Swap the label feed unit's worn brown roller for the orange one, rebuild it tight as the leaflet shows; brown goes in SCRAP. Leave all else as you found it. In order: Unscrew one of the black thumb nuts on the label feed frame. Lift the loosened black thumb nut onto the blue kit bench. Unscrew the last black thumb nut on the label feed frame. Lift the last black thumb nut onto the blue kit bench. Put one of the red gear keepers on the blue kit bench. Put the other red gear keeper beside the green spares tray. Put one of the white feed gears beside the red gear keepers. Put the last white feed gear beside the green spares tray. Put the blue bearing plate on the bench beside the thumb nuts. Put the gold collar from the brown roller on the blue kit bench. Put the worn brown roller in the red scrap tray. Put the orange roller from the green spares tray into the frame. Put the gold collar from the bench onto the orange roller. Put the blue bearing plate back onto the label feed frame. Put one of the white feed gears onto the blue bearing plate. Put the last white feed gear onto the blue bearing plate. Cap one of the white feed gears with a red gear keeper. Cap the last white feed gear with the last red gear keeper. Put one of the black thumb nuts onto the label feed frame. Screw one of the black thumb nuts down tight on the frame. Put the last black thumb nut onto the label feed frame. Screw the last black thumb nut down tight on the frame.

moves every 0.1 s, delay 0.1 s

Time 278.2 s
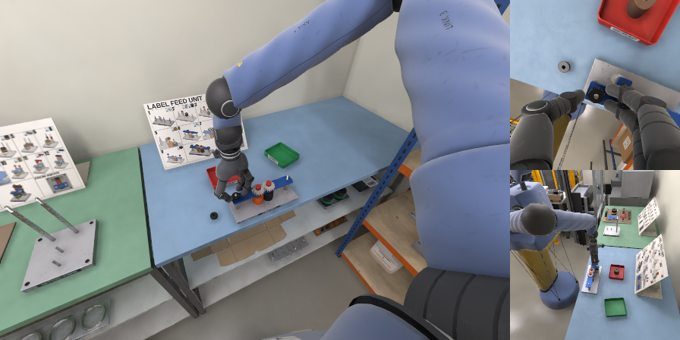C544 R484641363500600500566500575034t500471677i515527678m485527678e575498375

R500499498500493500500
R499499499500499500500
hold
hold
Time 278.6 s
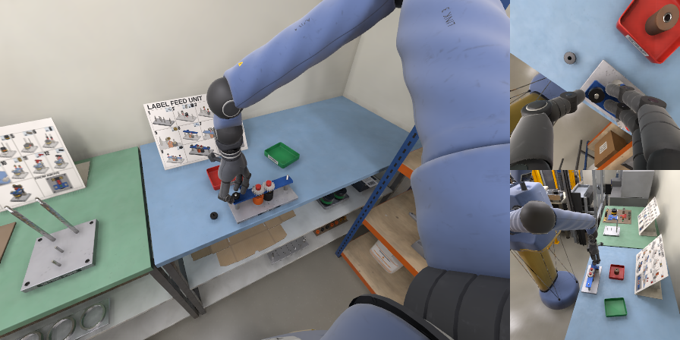C544 R484641363500600500549500587034t500471677i515527678m485527678e575497375

Rt500505500i500495500m500496500
hold
R500500498t500505500i500495500
Rt500505500i500494500m500496500
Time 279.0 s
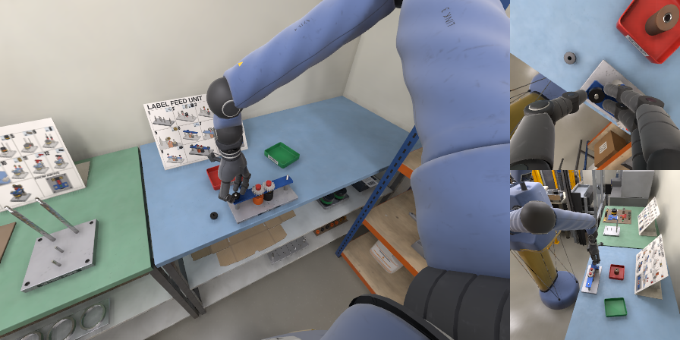C544 R484641363500600500549500587026t500476677i515524678m485524678e575497375

R499500499m500496500
R499500499500503500500t500501500i500499500
R499500499500520500500t500502499i500498499m500501500
R499500500500538500500t500505498i500496498m500498499e505509503
